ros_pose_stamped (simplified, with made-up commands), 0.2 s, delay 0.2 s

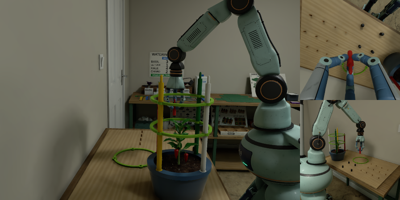R 364 -149 994, 1 -1 -100, 8 100 -1, 11, tips 0 -13 146, 12 7 146, -12 7 146. Base. Camera 458 1079 1257, 2 -98 -19, -100 -3 2
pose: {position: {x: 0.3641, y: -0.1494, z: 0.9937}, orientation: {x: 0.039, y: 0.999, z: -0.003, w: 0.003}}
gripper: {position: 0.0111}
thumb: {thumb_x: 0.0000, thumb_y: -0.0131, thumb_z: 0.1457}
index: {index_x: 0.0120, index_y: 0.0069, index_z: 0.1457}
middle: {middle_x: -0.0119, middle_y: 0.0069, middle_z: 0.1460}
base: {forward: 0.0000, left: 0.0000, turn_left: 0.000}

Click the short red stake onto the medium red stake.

pose: {position: {x: 0.3837, y: -0.0778, z: 1.0648}, orientation: {x: 0.039, y: 0.999, z: 0.001, w: 0.001}}
gripper: {position: 0.0000}
thumb: {thumb_x: 0.0000, thumb_y: -0.0041, thumb_z: 0.1418}
index: {index_x: 0.0010, index_y: 0.0009, index_z: 0.1398}
middle: {middle_x: 0.0001, middle_y: -0.0001, middle_z: 0.1390}
base: {forward: 0.0000, left: -0.0001, turn_left: 0.000}
